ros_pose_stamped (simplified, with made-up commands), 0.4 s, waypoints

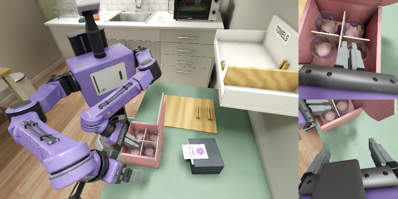R 616 -180 948, -9 42 -90, 86 48 14, 94. L 505 -81 844, 48 53 -70, 70 -71 -6, 9. Base. Camera 838 -204 1418, -62 39 -68, 58 82 -6
right_pose: {position: {x: 0.6158, y: -0.1796, z: 0.9484}, orientation: {x: -0.481, y: -0.849, z: -0.163, w: 0.145}}
right_gripper: {position: 0.0940}
left_pose: {position: {x: 0.5050, y: -0.0811, z: 0.8443}, orientation: {x: -0.859, y: -0.337, z: -0.344, w: 0.171}}
left_gripper: {position: 0.0094}
base: {forward: 0.0000, left: 0.0000, turn_left: 0.000}

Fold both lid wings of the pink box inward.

right_pose: {position: {x: 0.6230, y: -0.1713, z: 0.9562}, orientation: {x: -0.443, y: -0.862, z: -0.195, w: 0.148}}
right_gripper: {position: 0.0540}
left_pose: {position: {x: 0.5053, y: -0.0812, z: 0.8635}, orientation: {x: -0.859, y: -0.337, z: -0.344, w: 0.171}}
left_gripper: {position: 0.0097}
